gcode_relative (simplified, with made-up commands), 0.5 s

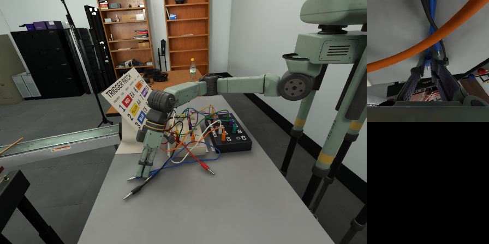R 759 367 23, 24 47 -85, -58 77 27, 13. Base. Camera 502 750 447, 22 -84 -49, -97 -22 -6

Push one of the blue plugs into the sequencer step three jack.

G91 G1 X36.4 Y46.2 Z30.8 A0.0 B0.0 C0.0 S0.0
